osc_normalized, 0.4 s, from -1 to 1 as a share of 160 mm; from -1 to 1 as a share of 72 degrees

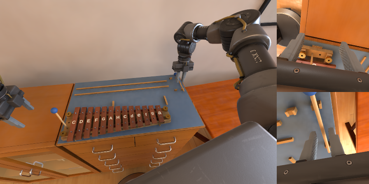R 531 -487 991, -24 7 -97, -26 -96 0, 23. L 515 293 1097, 0 0 -100, 96 -27 0, 70. Base. Camera 122 -30 1523, 60 -25 -76, -39 -92 0

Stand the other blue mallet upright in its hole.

[-0.005, 0.002, -0.063, 0.000, 0.000, 0.000, 0.99, 0.000, 0.000, 0.000, 0.000, 0.000, 0.000, -0.27, 0.000, 0.000, 0.000]
